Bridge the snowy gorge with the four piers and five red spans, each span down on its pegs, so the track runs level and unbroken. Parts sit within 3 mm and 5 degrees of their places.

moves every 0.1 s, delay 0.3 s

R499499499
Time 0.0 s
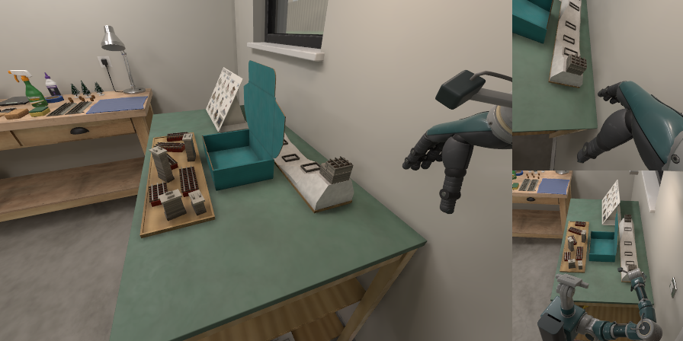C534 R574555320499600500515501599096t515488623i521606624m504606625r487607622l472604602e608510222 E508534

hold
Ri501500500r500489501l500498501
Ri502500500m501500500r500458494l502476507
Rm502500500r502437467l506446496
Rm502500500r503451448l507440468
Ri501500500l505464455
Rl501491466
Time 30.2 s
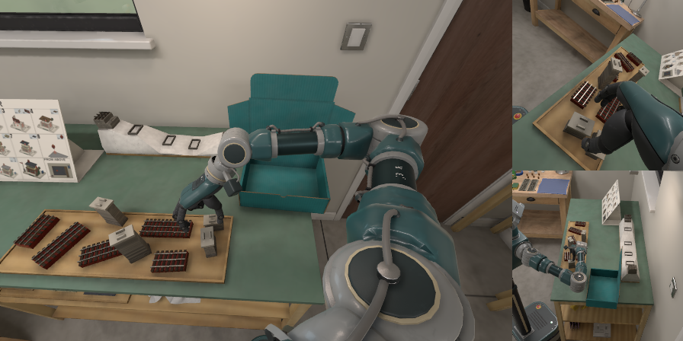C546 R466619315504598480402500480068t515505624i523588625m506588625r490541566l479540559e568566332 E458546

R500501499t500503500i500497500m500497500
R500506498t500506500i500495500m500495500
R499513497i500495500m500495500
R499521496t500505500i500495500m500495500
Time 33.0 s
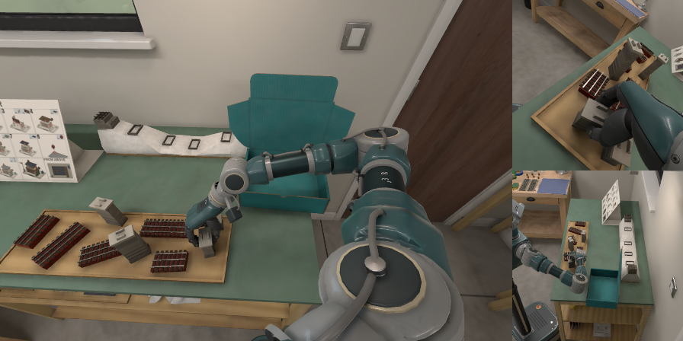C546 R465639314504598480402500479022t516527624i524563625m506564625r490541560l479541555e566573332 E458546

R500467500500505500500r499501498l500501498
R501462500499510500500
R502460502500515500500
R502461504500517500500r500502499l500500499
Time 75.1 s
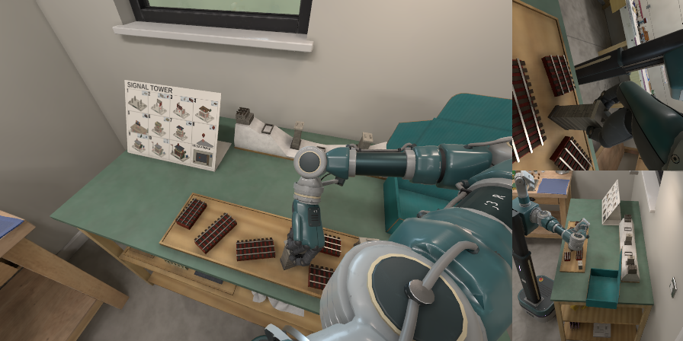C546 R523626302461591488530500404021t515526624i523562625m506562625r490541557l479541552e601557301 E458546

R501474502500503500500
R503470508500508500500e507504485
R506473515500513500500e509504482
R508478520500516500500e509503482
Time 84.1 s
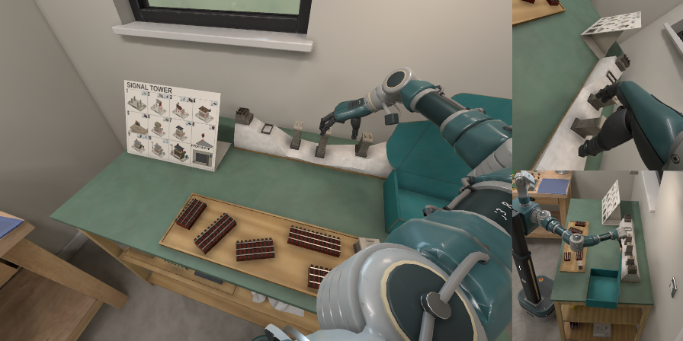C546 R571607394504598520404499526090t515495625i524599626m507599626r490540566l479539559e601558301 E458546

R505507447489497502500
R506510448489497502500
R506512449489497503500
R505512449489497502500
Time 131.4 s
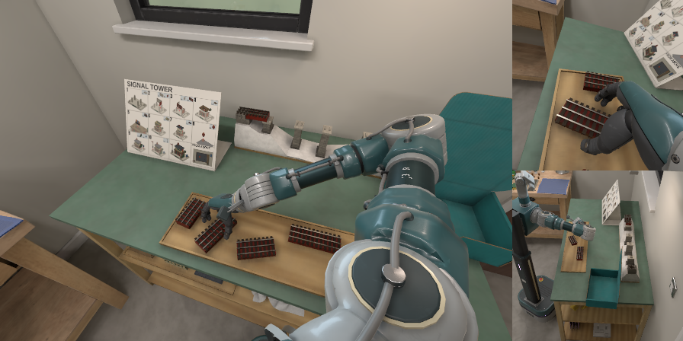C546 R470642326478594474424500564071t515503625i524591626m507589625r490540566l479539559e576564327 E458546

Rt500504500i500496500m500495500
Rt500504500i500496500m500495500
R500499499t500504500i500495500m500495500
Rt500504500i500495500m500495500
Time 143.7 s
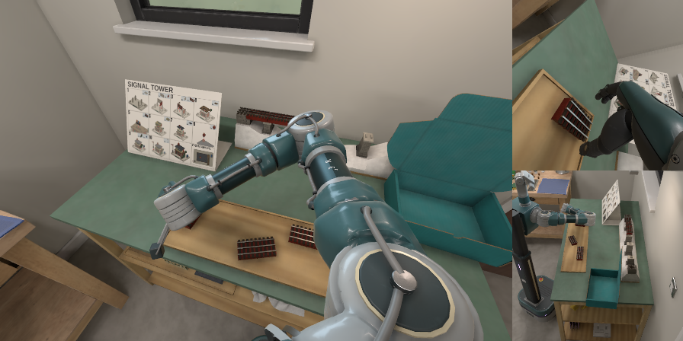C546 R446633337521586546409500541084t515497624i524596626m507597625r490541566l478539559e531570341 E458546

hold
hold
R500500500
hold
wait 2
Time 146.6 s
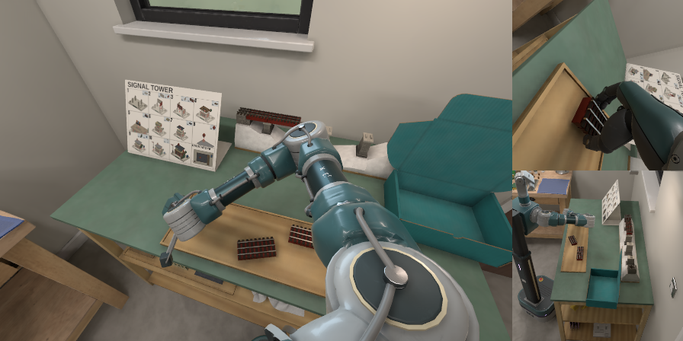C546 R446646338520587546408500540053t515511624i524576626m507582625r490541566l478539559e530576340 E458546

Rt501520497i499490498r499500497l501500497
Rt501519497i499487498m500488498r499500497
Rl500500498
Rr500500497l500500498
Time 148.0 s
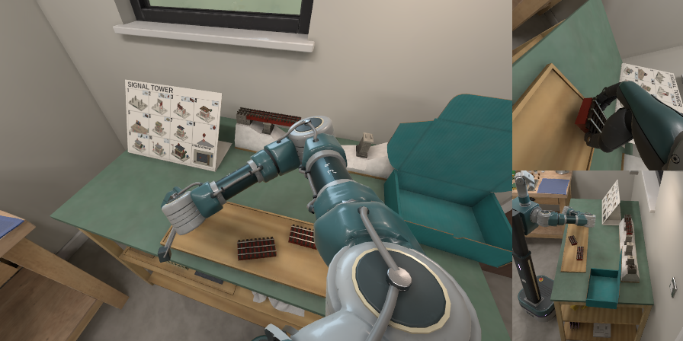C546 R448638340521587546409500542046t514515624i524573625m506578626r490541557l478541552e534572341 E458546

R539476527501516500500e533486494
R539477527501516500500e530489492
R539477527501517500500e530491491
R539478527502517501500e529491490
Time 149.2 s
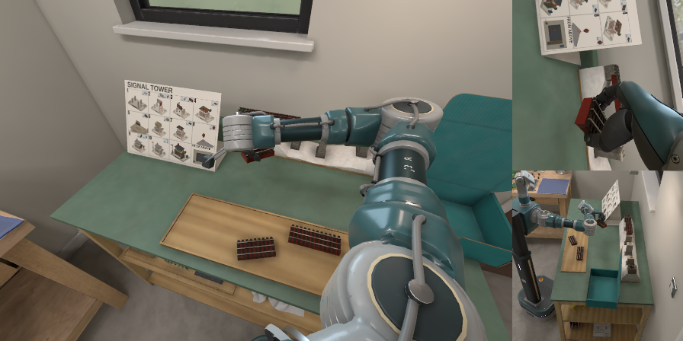C546 R499609376544587524459495591046t515515624i524573625m506578626r490542556l478542551e571557331 E458546

R542492531501516500500
R542493531501516500500
R543494531502516499500
R542495532502516499500
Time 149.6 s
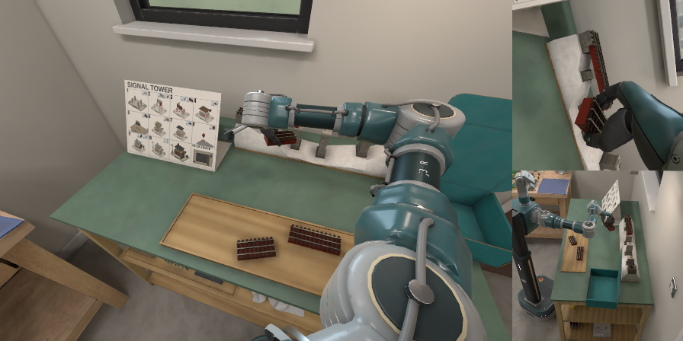C546 R518605390549586514483494598046t515515624i524573625m506578626r490542556l478542551e576557328 E458546

R542497532501516499500e494498505
R540498531501515499500e492498506
R537498528502514500500e490499508
R529499522502511500500
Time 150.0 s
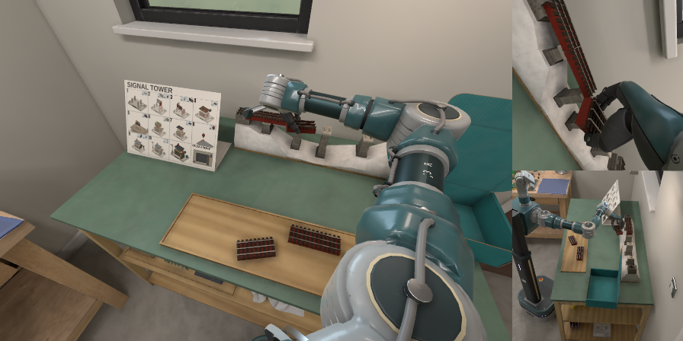C546 R537602404551586503507492599046t515515624i524573625m506578626r490542556l478542551e577557327 E458546

R521499515501508499500
R510499507501504499500
hold
hold
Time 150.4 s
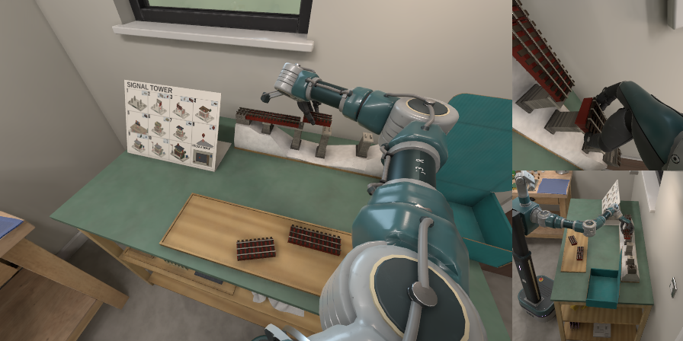C546 R553602416551586493528491596046t515515624i524573625m506578626r490542556l478542551e573556329 E458546

hold
hold
hold
B497498500
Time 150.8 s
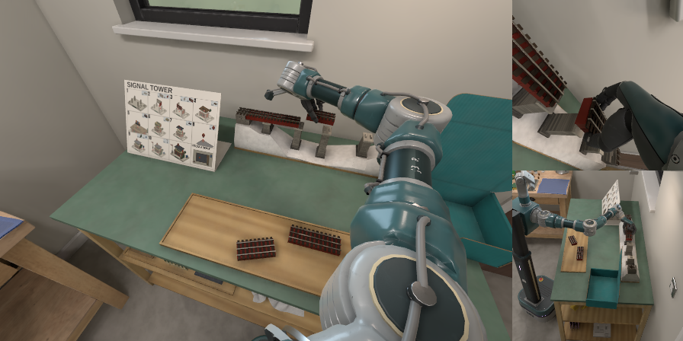C546 R556602419552585492531490594046t515515624i524573625m506578626r490542556l478542551e571556330 E458546

B488494500
B476487501
B464481501
B455476501
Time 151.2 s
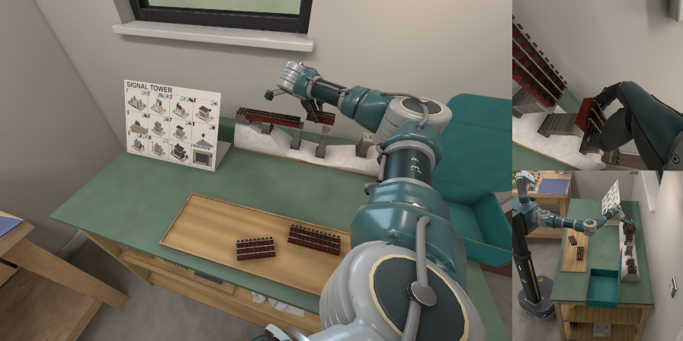C546 R556602419552585492531490594046t515515624i524573625m506578626r490542556l478542551e572556330 E458546

B449473501
B446471502
B447472502
B452475502
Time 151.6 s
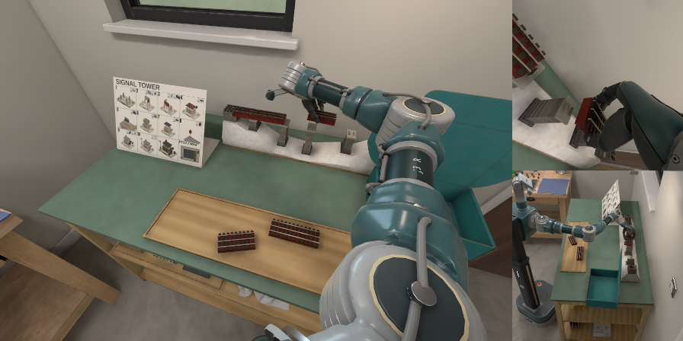C546 R557602418552585492531490594046t515515624i524573625m506578626r490542556l478542551e570556331 E458546

B460479501
B469483501
B480489501
hold
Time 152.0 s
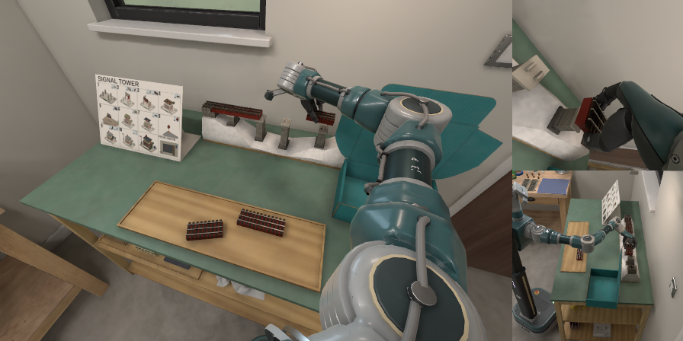C546 R555602419551585492531490594046t515515624i524573625m506578626r490542556l478542551e568556331 E458546

hold
hold
hold
hold
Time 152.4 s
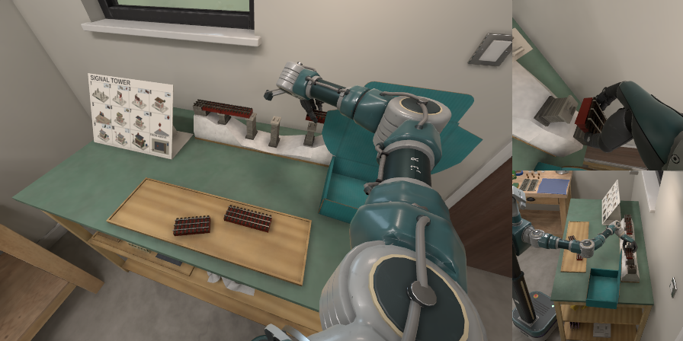C546 R555602419551585492531490594046t515515624i524573625m506578626r490542556l478542551e570556331 E458546

hold
hold
hold
hold
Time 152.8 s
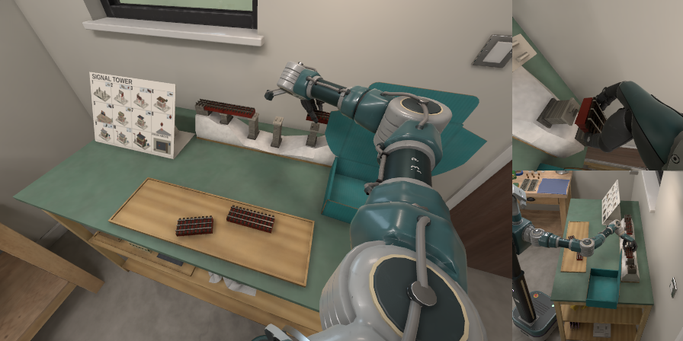C546 R556602419552585492531490594046t515515624i524573625m506578626r490542556l478542551e571556330 E458546

hold
R508496501
R516493504
R523494505
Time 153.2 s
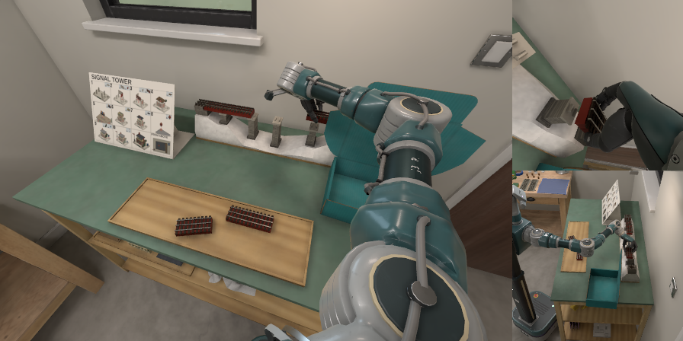C546 R555602419552585492531490594046t515515624i524573625m506578626r490542556l478542551e571556330 E458546

R524498504
R517506501
R506511499
R501508499
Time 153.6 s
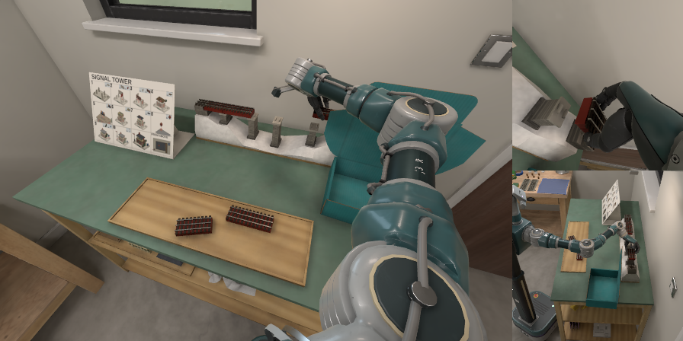C546 R563601421552585491531490594046t515515624i524573625m506578626r490542556l478542551e573556329 E458546

hold
R500499498
hold
hold
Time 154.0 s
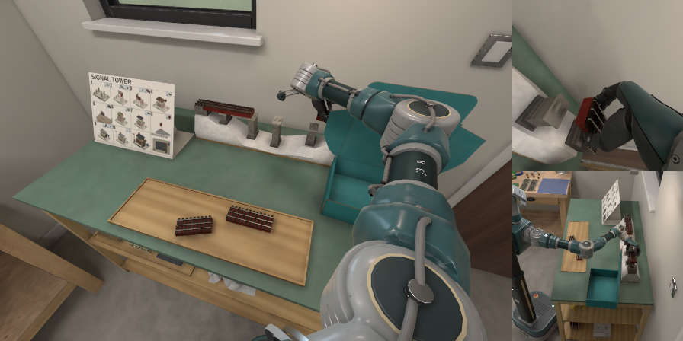C546 R566604422552585492531490594046t515515624i524573625m506578626r490542556l478542551e574557328 E458546

R499499498t500520497i498489498m500489497r500501499
R499499497
hold
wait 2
R499500498
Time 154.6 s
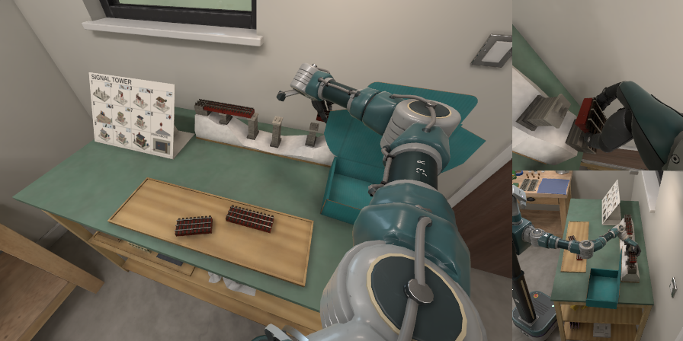C546 R566604421552585492531490595046t514515624i524573625m507578625r490543556l478542551e574557328 E458546

R498502498500501499500
R498504499500501498500
R498505499501501497500
R498505499501501497500t502521497
R498504498
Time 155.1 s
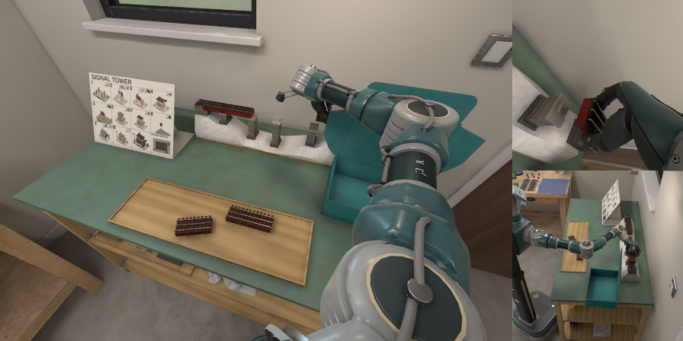C546 R565605421552585491532490594046t514515624i524573625m507578625r490543556l478542551e574557329 E458546

R499504498
R500505498
R501505498
R501504498
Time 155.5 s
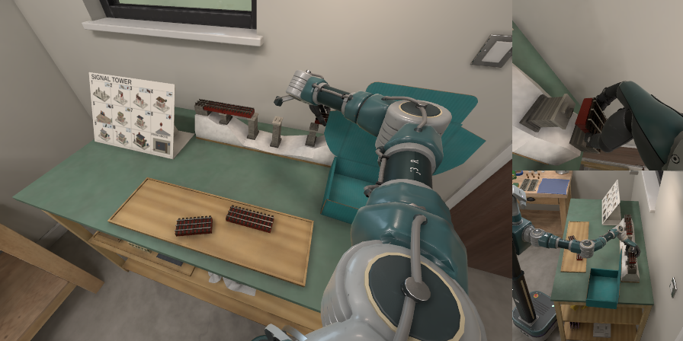C546 R565608421555583491533488594046t514515624i524573625m507578625r490543556l478542551e572558330 E458546

R501504498
R501504498
R500505498
R500505498
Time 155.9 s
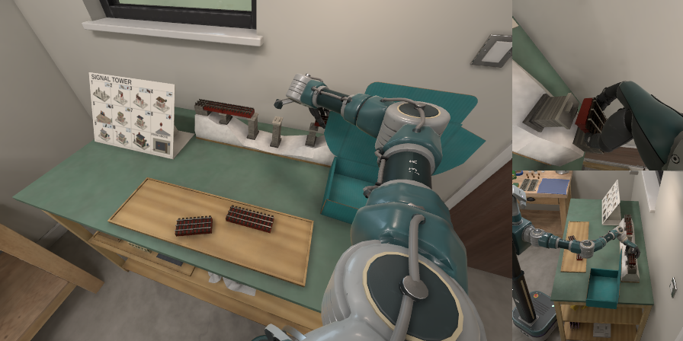C546 R565610421555583491533488594046t514515624i524573625m507578625r490543556l478542551e572558330 E458546

R500504498
R500504498
R500505498
R500504498
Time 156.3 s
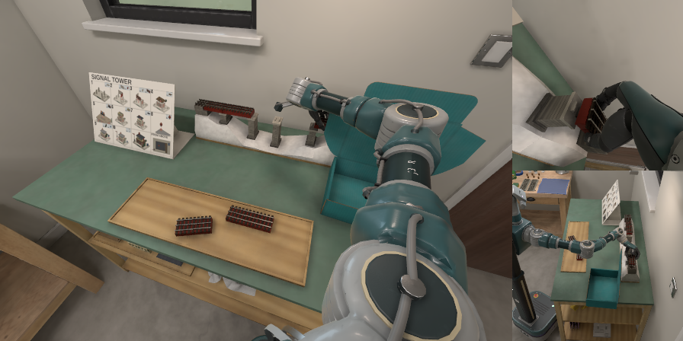C546 R565613421555583491533488594046t514515624i524573625m507578625r490543556l478542551e572559330 E458546

R500502498
hold
Rt503521496i499490498
hold
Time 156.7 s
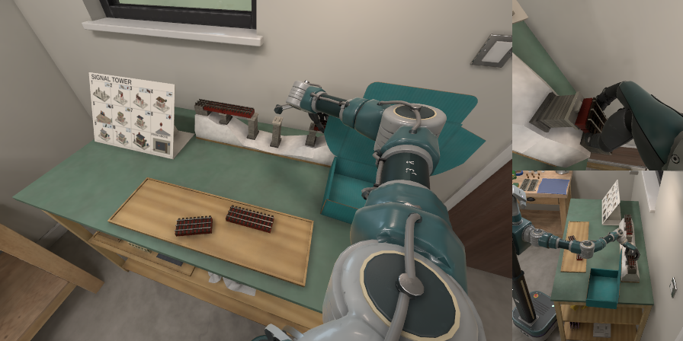C546 R566615421555583491533488594046t514515624i524573625m507578625r490543556l478542551e572560330 E458546

Rt503516498i499492499m500492498
Rt501505500i500497500m500497500
Rt500499500i500501500m500501500
Rt500499500i500501500m500501500
Rt500498500i500501500m500501500
Rt500498500i500502500m500502500
Rt500495500i500507500m500505500r500499501l500499501
Rt501493500i500512500m500508500r500499502l500499504
Rt501495500m500505500r500498506l500499503
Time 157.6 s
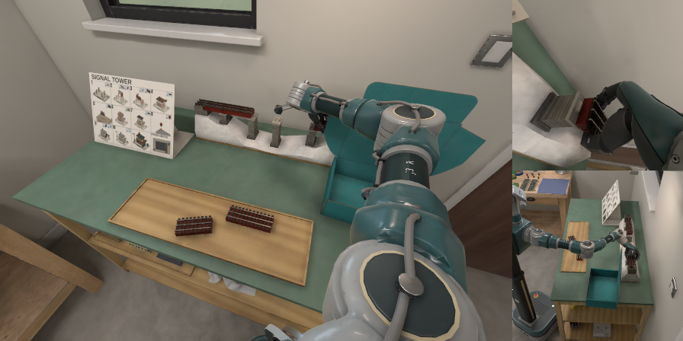C546 R566615421555583491533488594050t514513624i524575626m507580626r490543556l478542551e572560330 E458546

Rr500499504l501499505
Rl501499504
Rr500498503l501499504
Rm499500500r500498503l500500502
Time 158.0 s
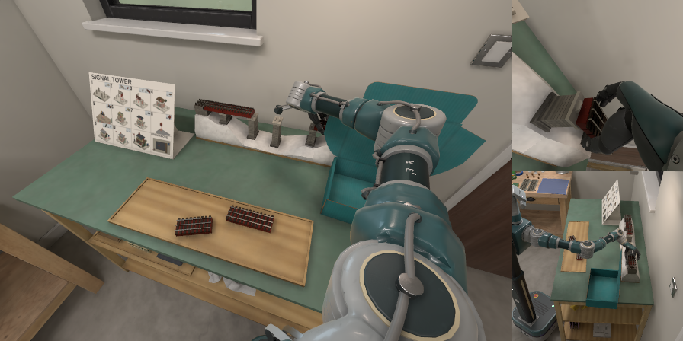C546 R566615421555583491533488594066t514507624i524587626m507587626r490541560l478540554e572560330 E458546

Rr500499503l500500502
hold
Rr500501501
Rr500501501
R501499498r500501501
hold
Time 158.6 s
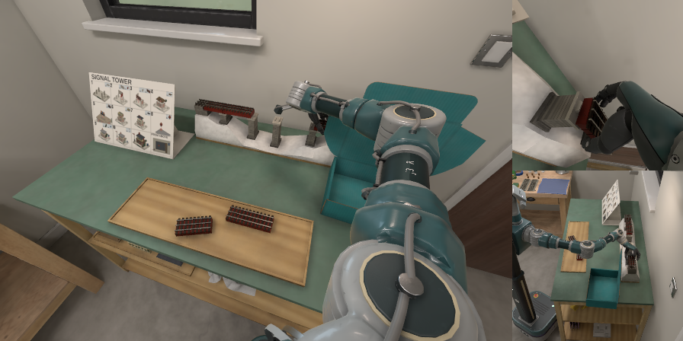C546 R566615421555583491533488594066t514506624i524587626m506587626r490540565l479539560e572560330 E458546

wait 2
R500487499t501494500i500506500m500506500
R498474498t501489500i500511500m500511500
R486469492500500502500
R472471486500499505500t500495500
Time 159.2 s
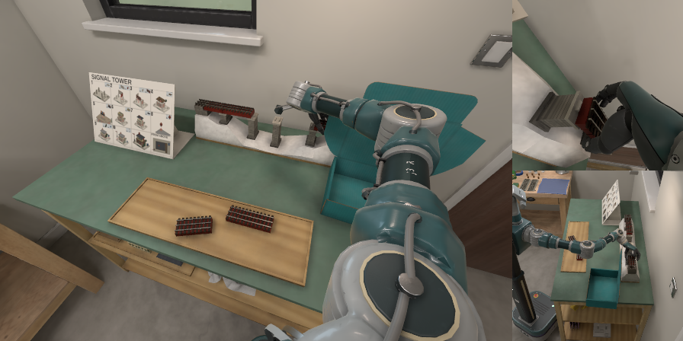C546 R566615421555583491533488594066t514506624i524587626m506587626r491540566l479539560e572560330 E458546

R460481480501499506500
R455494475501499507500e498496502
R456506470500499507500
R460513466500499506500
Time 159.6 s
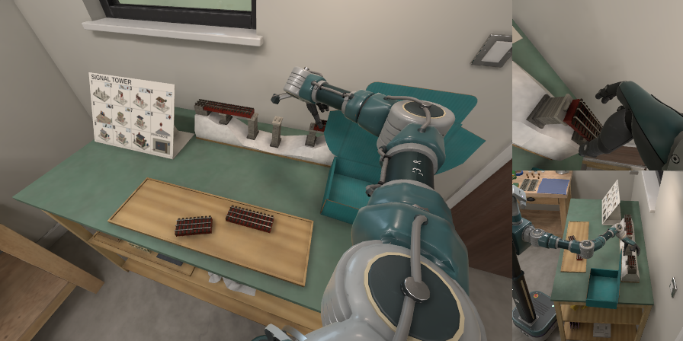C546 R560604419552585492532489594088t515495624i524598626m506598626r491540566l479539560e573557329 E458546

R465520463500499506500
R469523461500499506500
R471523458500500506500
R471521457500500506500
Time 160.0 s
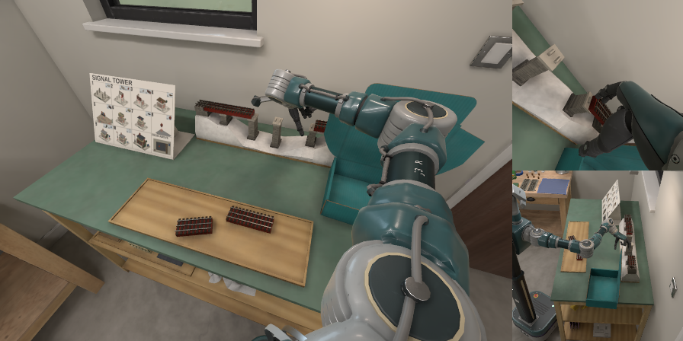C546 R541606407544590494532491594088t515495624i524598626m506598626r491540566l479539560e574558329 E458546

R472517455499499506500
R472515454499499505500
R473512453500499505500e496500503
R472511453500499505500
